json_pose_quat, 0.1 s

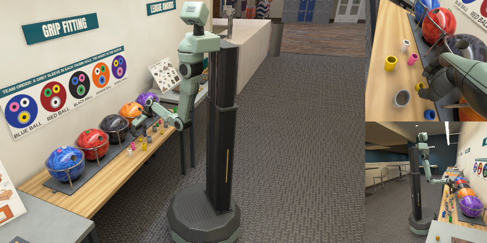R 390 -350 53, 1 1 -100, 99 13 1, 39, tips 19 27 149, 31 85 150, 8 85 150, -13 48 79. Base. Camera 552 1426 1100, -24 -85 -48, -96 29 -4
{"arm": {"position": [0.390, -0.350, 0.053], "rotation": [0.002, -0.659, -0.752, -0.006], "gripper": 0.039, "thumb": [0.019, 0.027, 0.149], "index": [0.031, 0.085, 0.150], "middle": [0.008, 0.085, 0.150], "ring": [-0.013, 0.048, 0.079]}, "base": [0.000, 0.000, 0.000]}

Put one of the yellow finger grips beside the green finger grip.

{"arm": {"position": [0.390, -0.354, 0.048], "rotation": [0.001, -0.660, -0.751, -0.001], "middle": [0.008, 0.084, 0.150]}}
